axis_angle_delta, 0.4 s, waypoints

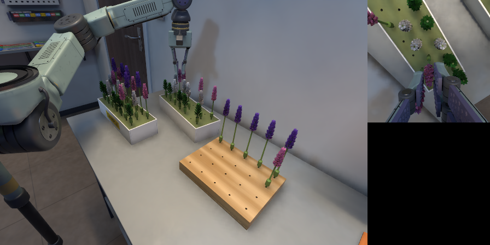R 748 153 210, 0 0 -100, -78 63 0, 13. Base. Camera 297 -447 461, 51 64 -56, 79 -61 2

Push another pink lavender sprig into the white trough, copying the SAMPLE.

position: 0.0 0.0 -0.5; rotation: -0.88 -0.43 -0.21 0.1; gripper: 1.0
